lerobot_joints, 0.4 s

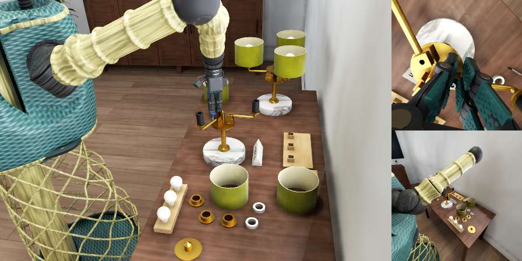R joints 128 43 34 122 -78 -53 -100, 614 -230 222, 0 1 -100, 30 95 0, 9. Torso joints 688. Base. Camera 0 -1370 937, 35 77 -53, 89 -46 -7
{"j1.pos": 127.7, "j2.pos": 42.7, "j3.pos": 34.2, "j4.pos": 122.2, "j5.pos": -78.4, "j6.pos": -53.3, "j7.pos": -100.4, "grip.pos": 8, "t1.pos": 687.9, "forward.pos": 0.0, "left.pos": 0.0, "turn_left.pos": 0.0}

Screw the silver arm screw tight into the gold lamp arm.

{"j1.pos": 129.0, "j2.pos": 38.3, "j3.pos": 31.7, "j4.pos": 120.8, "j5.pos": -75.4, "j6.pos": -49.9, "j7.pos": -52.4, "grip.pos": 0, "t1.pos": 687.7, "forward.pos": 0.1, "left.pos": 0.0, "turn_left.pos": 0.0}
